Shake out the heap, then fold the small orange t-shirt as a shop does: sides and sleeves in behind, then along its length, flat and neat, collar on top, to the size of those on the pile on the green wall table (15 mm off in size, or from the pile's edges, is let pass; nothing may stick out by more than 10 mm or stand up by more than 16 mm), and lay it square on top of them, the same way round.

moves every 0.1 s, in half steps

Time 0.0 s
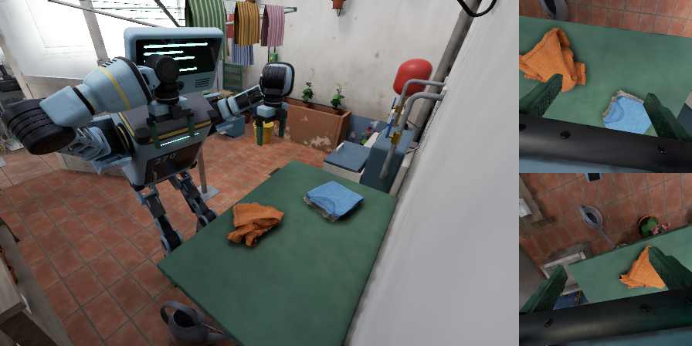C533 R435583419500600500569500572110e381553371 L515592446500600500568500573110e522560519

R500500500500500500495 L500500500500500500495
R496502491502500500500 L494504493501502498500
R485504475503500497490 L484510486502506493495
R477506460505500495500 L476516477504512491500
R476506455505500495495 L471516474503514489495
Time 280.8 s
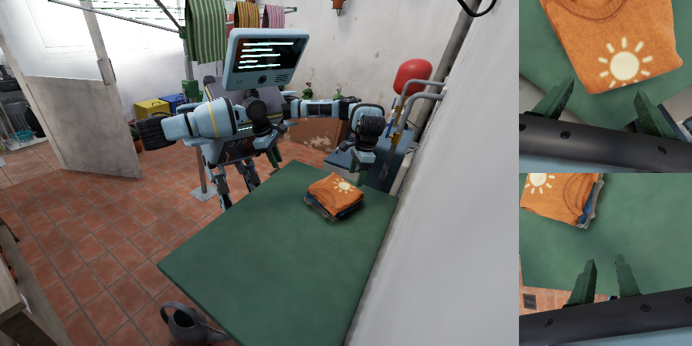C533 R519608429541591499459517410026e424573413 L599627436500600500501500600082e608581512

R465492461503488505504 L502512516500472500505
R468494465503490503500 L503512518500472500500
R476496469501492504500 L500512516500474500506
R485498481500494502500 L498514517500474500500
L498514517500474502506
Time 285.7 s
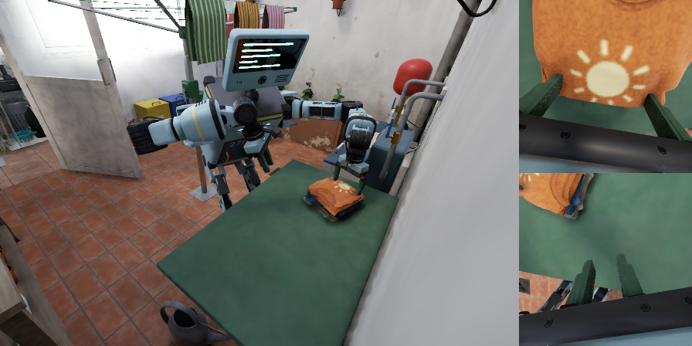C533 R511606420538592504467518407030e417576413 L598645446500600500446500584110e614588521

L502504501500494500500
L502504501500496500500
L502504501500496500500
L502504501500494500500
L502506501500494500500
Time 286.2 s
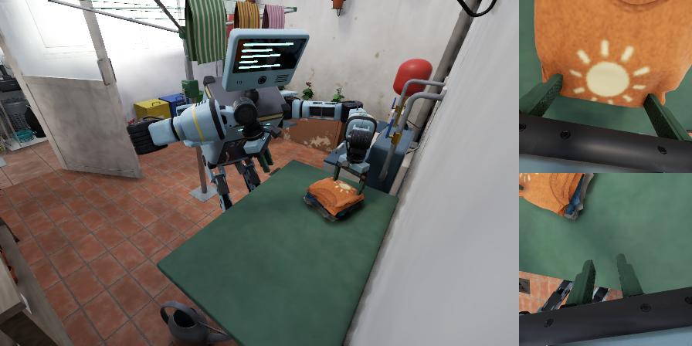C533 R511607420538592504467518407030e417576413 L598645446499600500443499582110e614588521

L502504501500494500500
hold
L502504500
hold
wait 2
R504504501496494499500
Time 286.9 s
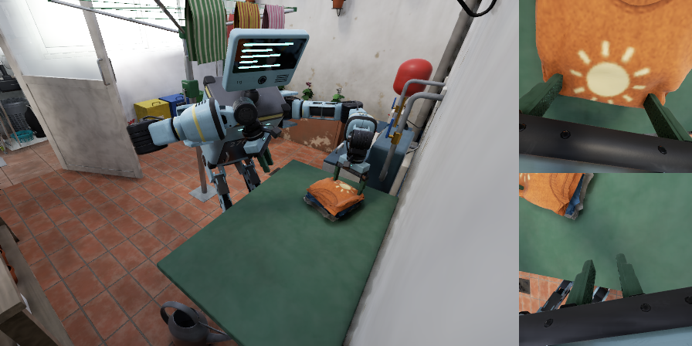C533 R511606420538592504467518407030e417576413 L598645447499600500441499581110e615588522

R507506504491490498500
R510508508489486497500
R510510508489484497500
R512512507487484497500
R512512507487482497500
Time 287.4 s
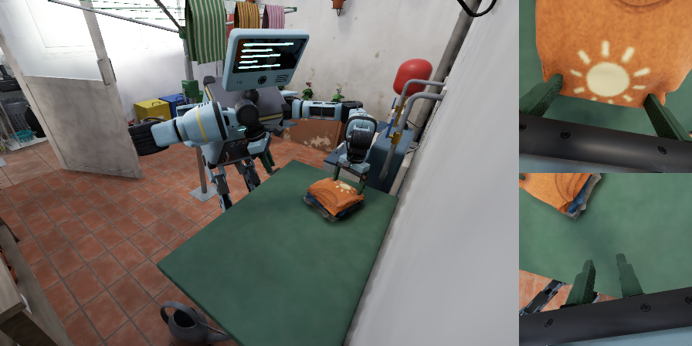C533 R514609422540592500480509403030e419577413 L598645447499600500441499581110e615588522

R513512509484482496500
R513512509484480496500
R515514511484478496500e504500499
R515514511484478496500
R516512513482478494500
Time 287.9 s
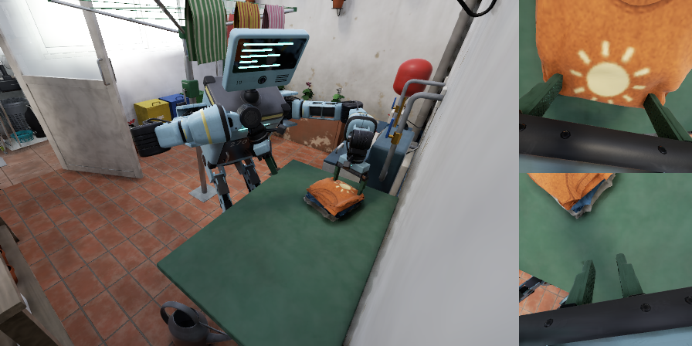C533 R518612425544590495499495400030e420578412 L598645447499600500441499581110e615588522

R516514513482478494500
R518516512480476495500
R518516512480474495500
R518516512480474495500
R518516514480474495500
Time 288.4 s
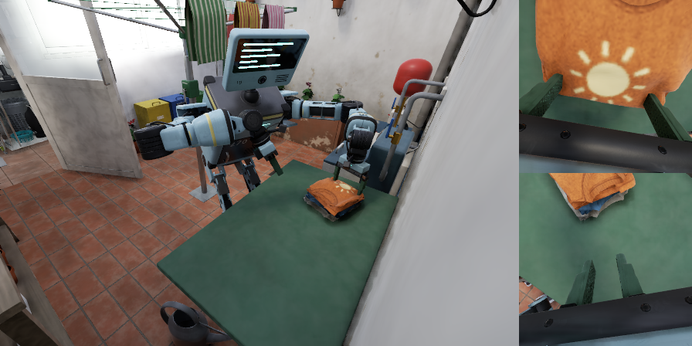C533 R522616428550586489520476405030e422580412 L598645447499600500441499581110e615588522

R518516514480474493500
R519516516480472493500
R518516514480472493500
R520516513478472495500e508502498
R520516515478472495500
